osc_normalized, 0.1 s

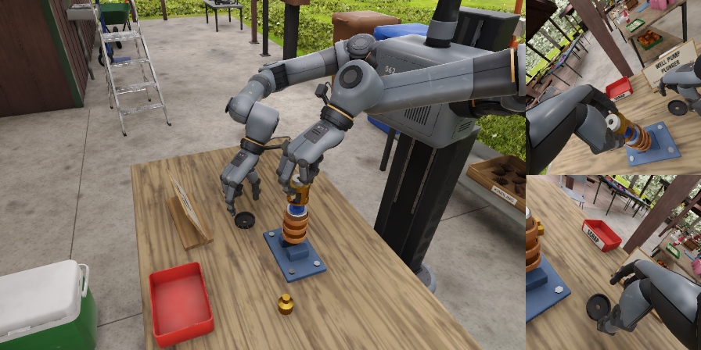R 630 -61 68, -3 10 -99, 99 13 -2, 45, tips 17 4 124, 27 88 125, 6 44 75, -13 41 66. L 583 102 219, 0 -3 -100, -100 -2 0, 38, tips 16 -20 123, 26 -75 125, 6 -74 124, -14 -42 56. Base. Camera 947 520 625, -45 -68 -58, -84 54 1

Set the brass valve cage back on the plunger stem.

[0.000, 0.000, 0.000, 0.000, 0.000, 0.000, 0.06, 0.000, 0.000, 0.000, 0.000, 0.000, 0.000, 0.000, 0.000, 0.000, 0.000, 0.000, 0.000, 0.002, 0.001, -0.012, 0.000, 0.000, 0.000, 0.52, 0.000, 0.000, 0.000, 0.000, 0.000, 0.000, 0.000, 0.000, 0.000, 0.000, 0.000, 0.000, 0.000, 0.000, 0.000]
